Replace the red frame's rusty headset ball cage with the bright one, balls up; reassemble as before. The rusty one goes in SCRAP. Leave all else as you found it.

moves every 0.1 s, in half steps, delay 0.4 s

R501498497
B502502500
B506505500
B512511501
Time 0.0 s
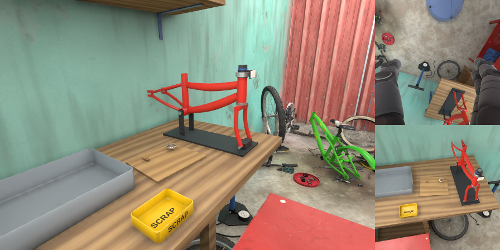C518 R693484464500600499460499408152t500408677i515590678m485590678e749365551

R498498494 B519517501
B525522501
B531527502
B536532502
B541536502
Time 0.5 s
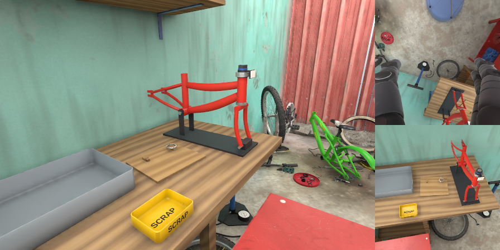C518 R689484462500600499461499408152t500408677i515590678m485590678e745365549

B545539503
B548542503
B550544503
B552546503
B553547503
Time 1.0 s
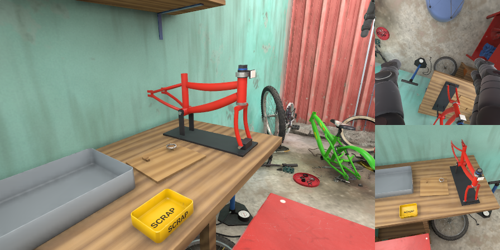C518 R664484453500600499461499408152t500408677i515590678m485590678e723365542

B553547503
B551545503
B550544503
B548542503
B545540503
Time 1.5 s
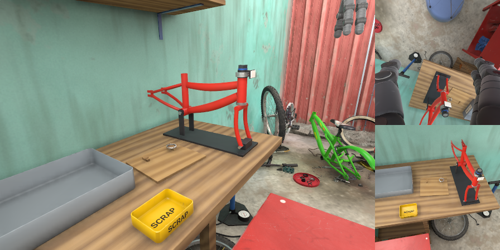C518 R629484440500600499462499407152t500408677i515590678m485590678e687365530

B540535502
B536532502
B531527502
B525522502
B519517501
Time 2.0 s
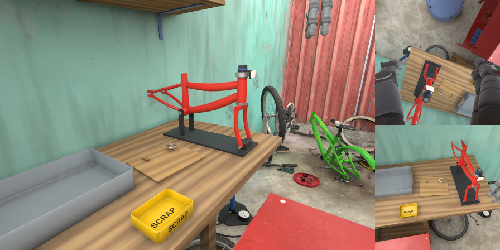C518 R597484428500600499463499407152t500408677i515590678m485590678e654365518

B513512501
B507506500
hold
hold
hold
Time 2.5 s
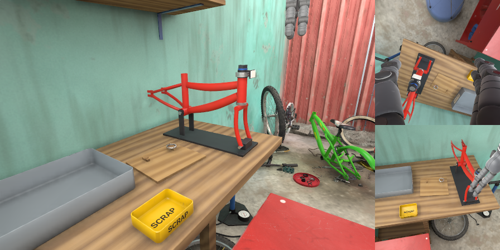C518 R579484421500600499464499407152t500408677i515590678m485590678e634365511

hold
hold
hold
hold
hold
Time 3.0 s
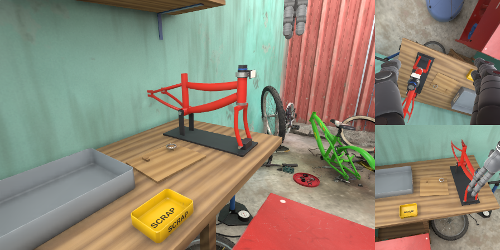C518 R578484421500600499464499407152t500408677i515590678m485590678e631365510

R503500497
R501512497e500518504
R500528496e500534504
R500540496e502546506
R501540497e502548506
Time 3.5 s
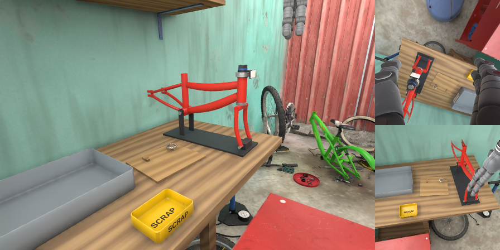C518 R578484420500600499464499407152t500408677i515590678m485590678e631365509

R504534498e504544505
R503518497e504528505
hold
hold
hold
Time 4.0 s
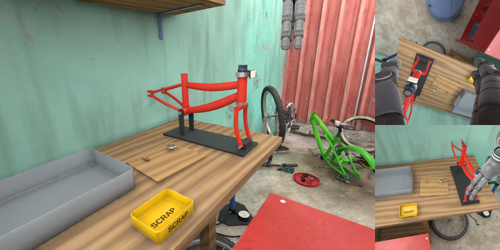C518 R578493420500600499464499407152t500408677i515590678m485590678e631373509

R501500497
Rt500501500i500499500m500499500
R493498509500508500500t500509500i500491500m500491500
R481498528500520500500t500512500i500488500m500488500
R468500551500536500500t500511499i500489499m500489499
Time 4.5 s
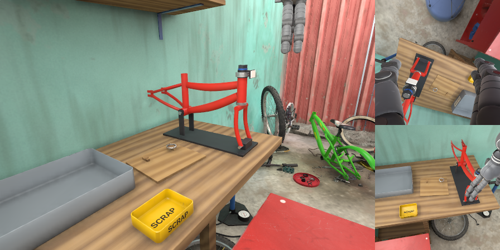C518 R578494420500600499464499407152t500408677i515590678m485590678e631376509

R454500570502548499500t500508499i500490499m500490499e522520530
R442500584503558501500t500507500i500489500m500489500e522520530
R439500590503564501500t500506500i500488500m500488500e525502518
R442502588503562501500t500506500i500488500m500488500e524492509
R446504582503556501500t500507500i500488500m500488500e516502511
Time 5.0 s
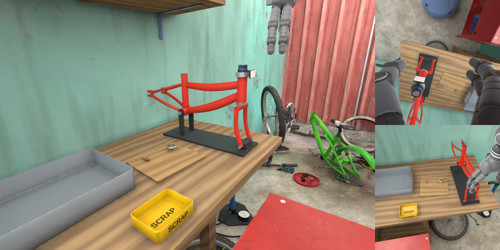C518 R573495429500600499447499415134t500421677i515577678m485577678e633378513

R454504566503546503500t500508500i500488500m500488500e504516514
R465506550503536501500t500508500i500488500m500488500e499518513
R480504528503520501500t500509500i500488500m500488500
R493500509501508502500t500509500i500488500m500488500
Rt500510500i500495500m500495500
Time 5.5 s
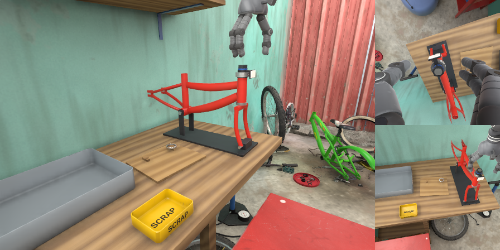C518 R557496452501600499411500455106t500431677i515559678m485559678e638379517

Rt500510500i500495500m500495500
Rt500510500i500496500m500496500
Rt500511500
Rt500505499i500495499m500495499
R499496494t500518496i500485497m500485497
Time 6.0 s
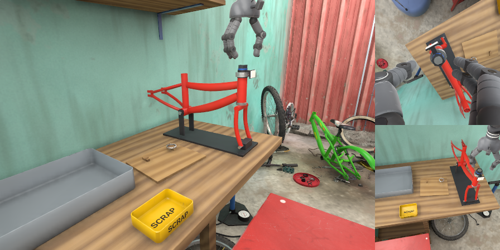C518 R554497458500600499406500467077t500445677i515544678m485544678e639382519

Rt500504500i500497500m500497500
R502496495t500500501i500504501m500504501
hold
hold
R501504497502520499500t500505500i500495500m500495500
